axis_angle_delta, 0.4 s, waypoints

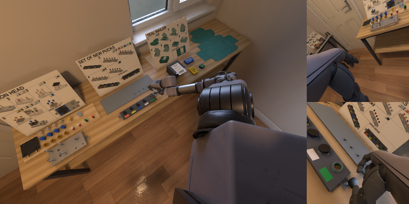R 290 -563 24, -1 0 -100, 94 -33 -1, 19, tips 15 23 109, 23 69 109, 5 44 74, -11 40 66, -27 37 59. L 320 309 187, 0 0 -100, -100 0 0, 96, tips 15 12 123, 26 -105 124, 5 -106 125, -16 -106 122, -40 -102 103. Base. Camera 176 -61 865, 11 -43 -89, -97 -25 0

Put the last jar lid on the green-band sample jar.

right position: -0.5 -1.0 -1.0; rotation: 0.02 -0.06 1.00 9.3; gripper: 1.9; thumb: 0.0 0.0 0.0; index: 0.0 0.0 0.0; middle: 0.0 0.0 0.0; ring: 0.0 0.0 0.0; little: 0.0 0.0 -0.1
left position: 0.0 0.1 0.0; rotation: 0.92 -0.26 0.30 0.1; thumb: 0.0 0.0 0.0
base: 0.0 0.0 0.0
